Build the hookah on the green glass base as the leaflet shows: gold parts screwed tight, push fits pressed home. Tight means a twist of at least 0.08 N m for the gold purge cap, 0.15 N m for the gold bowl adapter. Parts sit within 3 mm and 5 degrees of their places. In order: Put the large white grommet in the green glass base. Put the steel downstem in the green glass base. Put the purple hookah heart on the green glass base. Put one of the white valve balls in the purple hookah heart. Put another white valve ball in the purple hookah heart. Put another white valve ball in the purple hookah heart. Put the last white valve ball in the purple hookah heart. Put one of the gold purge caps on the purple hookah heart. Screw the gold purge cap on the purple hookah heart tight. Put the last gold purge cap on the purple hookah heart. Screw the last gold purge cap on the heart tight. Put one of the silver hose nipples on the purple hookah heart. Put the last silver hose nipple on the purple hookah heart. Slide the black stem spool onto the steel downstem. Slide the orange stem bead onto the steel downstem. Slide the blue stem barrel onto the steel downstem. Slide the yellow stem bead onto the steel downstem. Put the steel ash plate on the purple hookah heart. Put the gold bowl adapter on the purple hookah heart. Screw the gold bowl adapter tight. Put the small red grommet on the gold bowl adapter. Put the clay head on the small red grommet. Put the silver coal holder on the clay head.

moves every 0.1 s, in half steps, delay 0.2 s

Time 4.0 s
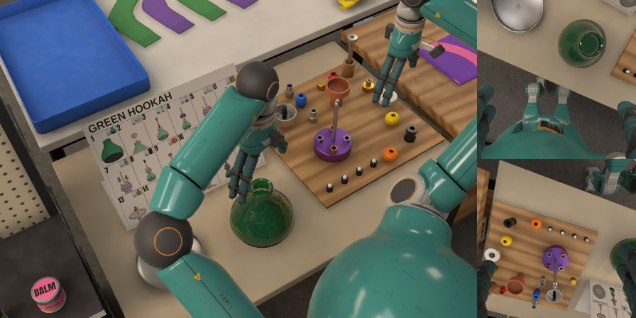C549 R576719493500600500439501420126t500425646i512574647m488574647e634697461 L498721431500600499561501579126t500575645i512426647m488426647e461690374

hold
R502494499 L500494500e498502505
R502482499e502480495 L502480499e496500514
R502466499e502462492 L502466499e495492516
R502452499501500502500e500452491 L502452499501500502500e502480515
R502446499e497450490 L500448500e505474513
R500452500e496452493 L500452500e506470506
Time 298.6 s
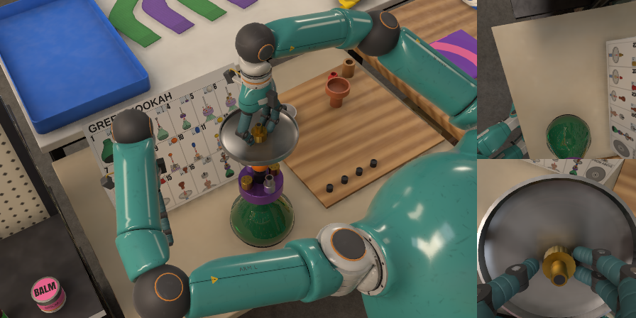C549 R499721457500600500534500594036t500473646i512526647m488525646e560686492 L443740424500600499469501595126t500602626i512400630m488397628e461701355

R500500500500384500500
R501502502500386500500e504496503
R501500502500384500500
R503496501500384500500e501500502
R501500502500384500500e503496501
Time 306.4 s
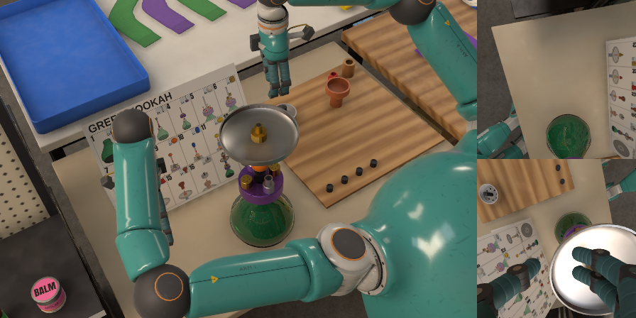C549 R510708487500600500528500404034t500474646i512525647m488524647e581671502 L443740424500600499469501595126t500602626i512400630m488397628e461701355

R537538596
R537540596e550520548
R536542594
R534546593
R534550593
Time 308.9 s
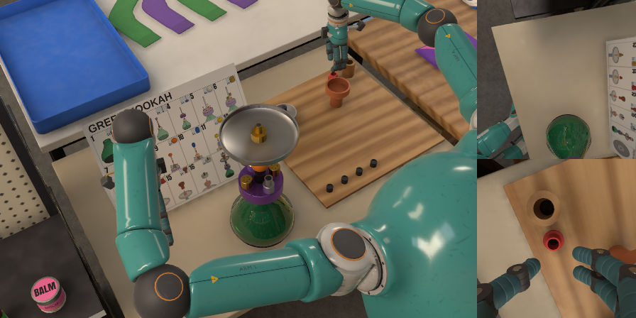C549 R556789590500600500528500404034t500474646i512525647m488525647e607719536 L443740424500600499469501595126t500602626i512400630m488397628e461701355

R500500500
hold
R500504500
R500524500
R500544500
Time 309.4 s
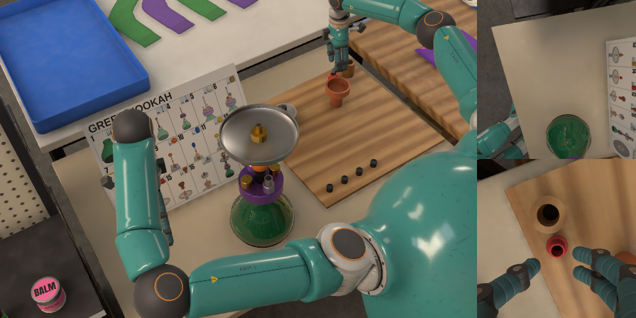C549 R556790590500600500528500404034t500474646i512525647m488525647e607719536 L443740424500600499469501595126t500602626i512400630m488397628e461701355

R500552500
R500546500
R500528500
hold
hold
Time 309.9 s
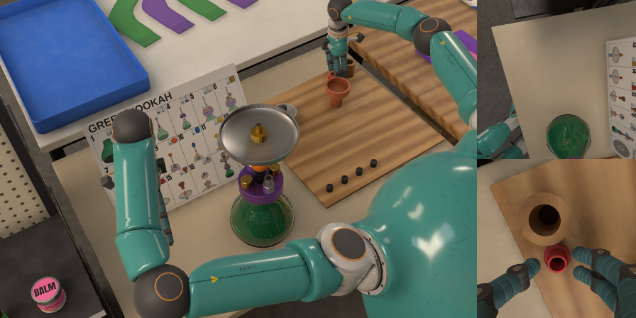C549 R556800590500600500528500404034t500474646i512525647m488525647e606725536 L443740424500600499469501595126t500602626i512400630m488397628e461701355

hold
Rt500505500i500495500m500494500
hold
Rt500505500i500494500m500494500
Rt500505500i500494500m500495500
Rt500508497i500494498m500494498
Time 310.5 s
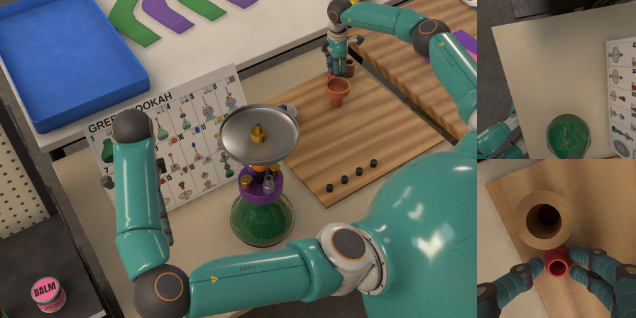C549 R556801590500600500528500404025t500479646i512520647m488520647e606725536 L443740424500600499469501595126t500602626i512400630m488397628e461701355

Rt500503500i500498500m500497500
R500486500t500506498i500495498m500495498
R500460500t500508497i500493498m500493498
R497432495
R492410486t500506498
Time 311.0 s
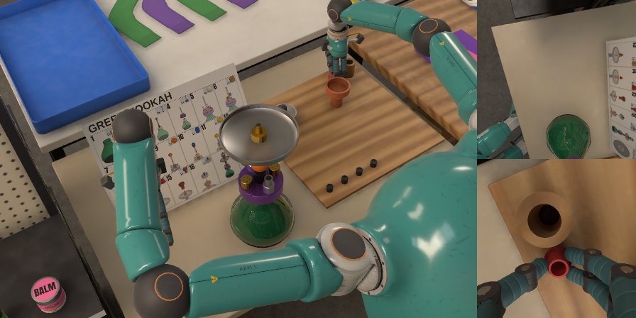C549 R556797590500600500528500404015t500484645i512516646m488516646e606723536 L443740424500600499469501595126t500602626i512400630m488397628e461701355

R488400475m500496499
R481400462t500504499i500496499e512436493 Le500500500
R475406452t500503499i500497499m500497499
R472412445t500502500i500499500m500498500
R468416438t500501500m500499500
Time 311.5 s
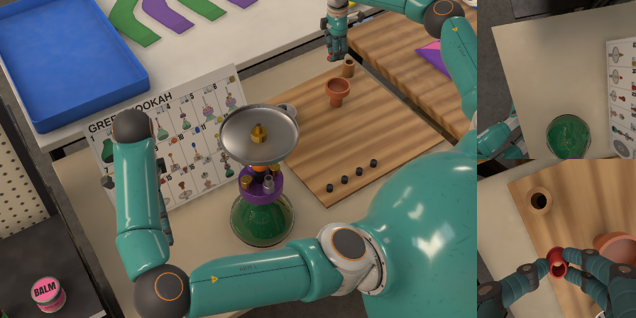C549 R552771582500600501528501404013t500485644i512514646m488514646e611708535 L443740424500600499469501595126t500602626i512400630m488397628e461701355

R467420433t500501500i500500501m500500501
R466426430t500500499
R464428426t500499500
R462432423i500500499m500499499
R462434420m500500499
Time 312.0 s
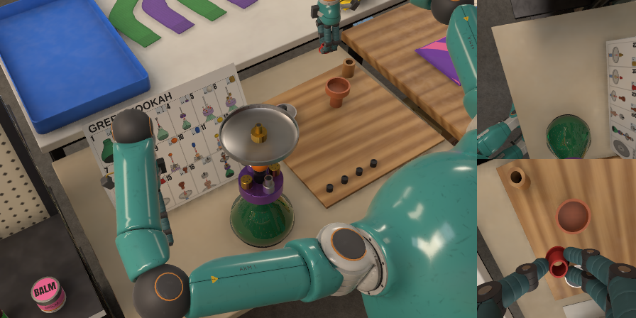C549 R542748562500600501528501404016t500483645i512515647m488515647e611696532 L443740424500600499469501595126t500602626i512400630m488397628e461701355

R461438418
R461440418
R462444416t500502500i500499500m500499500e472462474
R461446414t500504499i500497499m500497499
R460448412
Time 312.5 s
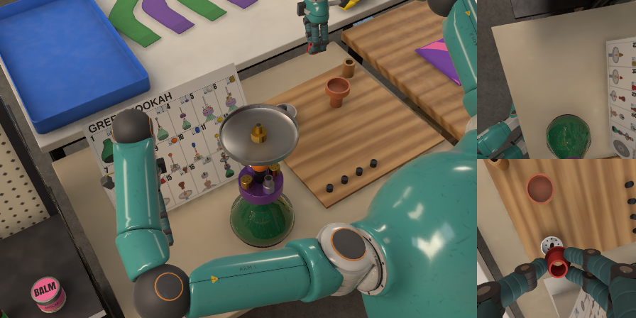C549 R532733542500600501528501404017t500483645i512516646m488516646e605686526 L443740424500600499469501595126t500602626i512400630m488397628e461701355

R460450412
R462452411t500502499i500499500
R461454410t500501500m500499500
R461456410
R462458407t500500501
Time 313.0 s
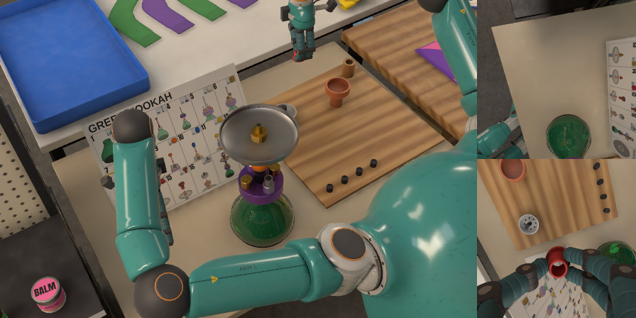C549 R520718515500600500528500404015t500484645i512515646m488516646e594678517 L443740424500600499469501595126t500602626i512400630m488397628e461701355

R462464407i500499500
R461468405i500500501e455474445
R460470403t500501499m500499500
R461474401m500500499
R461480401i500500499m500500499
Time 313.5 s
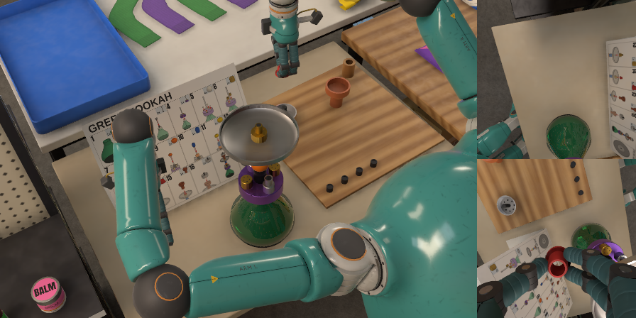C549 R510709492500600500528500404016t500483646i512516647m488516647e582671503 L443740424500600499469501595126t500602626i512400630m488397628e461701355

R461486401
R462494400
R464500403i500499500m500499501
R470506421t500502499i500498499m500498500
R479506445t500503499m500497500
